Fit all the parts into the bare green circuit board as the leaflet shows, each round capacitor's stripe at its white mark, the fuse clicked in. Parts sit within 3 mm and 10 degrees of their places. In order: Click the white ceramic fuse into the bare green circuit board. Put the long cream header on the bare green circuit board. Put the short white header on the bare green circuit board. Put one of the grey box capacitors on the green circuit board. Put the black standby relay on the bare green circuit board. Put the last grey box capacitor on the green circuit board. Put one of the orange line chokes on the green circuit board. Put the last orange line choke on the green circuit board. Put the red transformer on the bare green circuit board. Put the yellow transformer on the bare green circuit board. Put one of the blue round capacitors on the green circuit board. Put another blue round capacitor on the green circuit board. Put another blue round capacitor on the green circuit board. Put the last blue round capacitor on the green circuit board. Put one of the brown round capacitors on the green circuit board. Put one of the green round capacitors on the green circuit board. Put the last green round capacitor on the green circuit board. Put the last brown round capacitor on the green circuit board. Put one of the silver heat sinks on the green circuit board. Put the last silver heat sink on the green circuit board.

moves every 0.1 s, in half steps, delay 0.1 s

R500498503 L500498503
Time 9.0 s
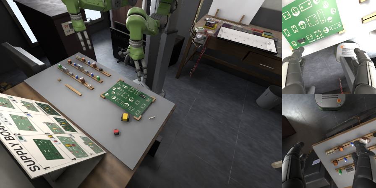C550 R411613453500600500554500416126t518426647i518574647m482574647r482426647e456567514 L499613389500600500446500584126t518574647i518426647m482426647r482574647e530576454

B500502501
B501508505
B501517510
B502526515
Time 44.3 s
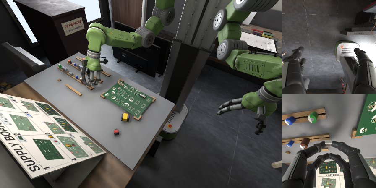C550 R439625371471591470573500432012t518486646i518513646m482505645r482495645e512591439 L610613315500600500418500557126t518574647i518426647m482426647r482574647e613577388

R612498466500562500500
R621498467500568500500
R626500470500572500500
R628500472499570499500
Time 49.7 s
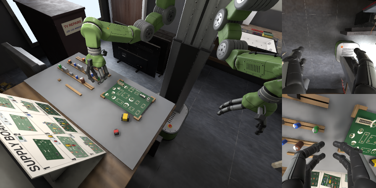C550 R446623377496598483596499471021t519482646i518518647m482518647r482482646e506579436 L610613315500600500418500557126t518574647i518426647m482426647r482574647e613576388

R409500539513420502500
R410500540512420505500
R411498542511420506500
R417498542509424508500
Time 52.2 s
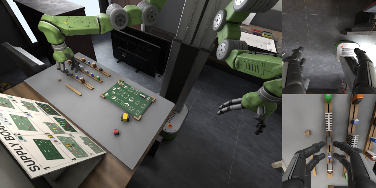C550 R404627396500600500557500582021t519482646i518518647m482518647r482482646e474562429 L609613316500600500418500557126t518574647i518426647m482426647r482574647e613577388

R503516503
R503522503
R501520501t500502500i500497500m500497500r500502500
R503514500t500504500i500495500m500495500r500504500
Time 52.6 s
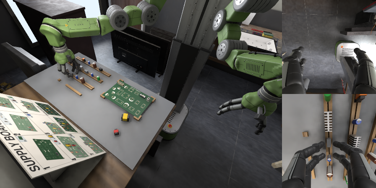C550 R404631397500600500557500582021t519482646i518518647m482518647r482482646e474563430 L609613316500600500418500557126t518574647i518426647m482426647r482574647e613577388

R503506500i500495500r500504500
R503502500t500504500i500495500m500495500r500505500
Rt500504500i500495500m500495500r500505500
Rt500504500i500495500m500495500r500505500
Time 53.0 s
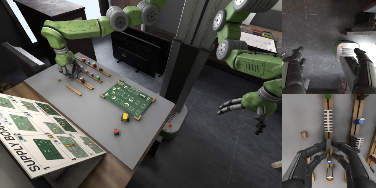C550 R404633396500600500557500582011t519486646i518513647m482513647r482486646e474564430 L609613316500600500418500557126t518574647i518426647m482426647r482574647e613577388

Rt500499500i500499499m500495500r500505500
Rm500495500r500505500
Ri500500499m500495500r500505500
Rt500501500i500498500m500499500r500501500
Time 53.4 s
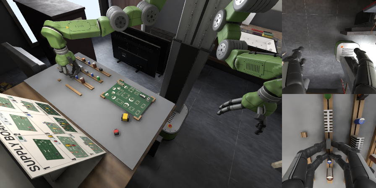C550 R404633396500600500557500582011t519486646i518513647m482507647r482492647e474564429 L609613316500600500418500557126t518574647i518426647m482426647r482574647e613577388

Rt500509497i500486495m500488494r500511494
Rt500517492i500475487m500477486r500522486
R501496501t500522488i500468481m500470480r500529481
R501490501t500521489i500470482
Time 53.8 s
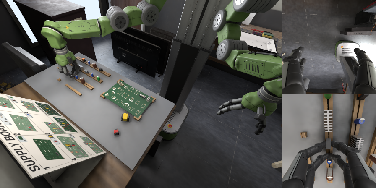C550 R404633396500600500557500582006t519488646i518510646m482505646r482495645e474564430 L609613316500600500418500557126t518574647i518426647m482426647r482574647e613577388

R503480500
R504464499i500470482m500472482
R509452498500502500500
R522454491500508500500
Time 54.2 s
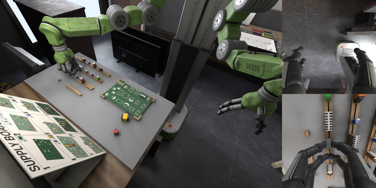C550 R404628396500600500557500582006t519488646i518510646m482505645r482495645e474563430 L609613315500600500418500557126t518574647i518426647m482426647r482574647e613577388

R538464482500514500500
R557480471500524500500
R575494457501532499500
R592500447501538499500
